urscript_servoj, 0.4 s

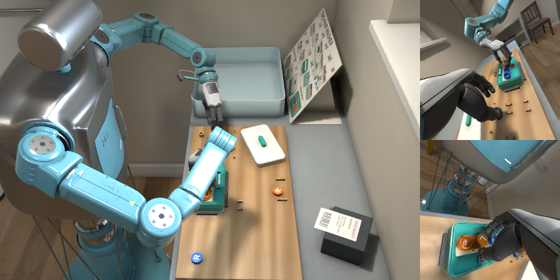R joints 72 23 -76 94 94 -80 -74, 410 -27 98, 17 0 -98, -74 66 -13, 36, tips 15 21 125, 24 71 125, 6 72 125. L joints 53 69 -60 115 104 -43 -36, 421 198 129, 0 -25 -97, -42 88 -23, 36, tips 15 -22 124, 24 -72 125, 6 -72 125. Torso joints 307. Base. Camera 513 -891 1067, -7 73 -68, 100 5 -5
servoj([1.2650, 0.3934, -1.3242, 1.6351, 1.6336, -1.4025, -1.2965]) # right
rq_move(160) # right
set_thumb([0.015, 0.021, 0.125]) # right
set_index([0.024, 0.071, 0.125]) # right
set_middle([0.006, 0.072, 0.125]) # right
servoj([0.9226, 1.2000, -1.0450, 2.0062, 1.8100, -0.7544, -0.6226]) # left
rq_move(160) # left
set_thumb([0.015, -0.022, 0.124]) # left
set_index([0.024, -0.072, 0.125]) # left
set_middle([0.006, -0.072, 0.125]) # left
set_torso([0.307])
set_base([0.000, 0.000, 0.0000])

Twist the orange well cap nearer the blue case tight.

servoj([1.2489, 0.4586, -1.3378, 1.8037, 1.4961, -1.3114, -1.1702]) # right
rq_move(161) # right
set_thumb([0.015, 0.022, 0.124]) # right
set_index([0.024, 0.072, 0.125]) # right
set_middle([0.006, 0.072, 0.126]) # right
servoj([0.9221, 1.1996, -1.0455, 2.0053, 1.8096, -0.7543, -0.6231]) # left
set_thumb([0.015, -0.021, 0.124]) # left
set_index([0.023, -0.072, 0.125]) # left
set_base([0.000, 0.000, -0.0003])
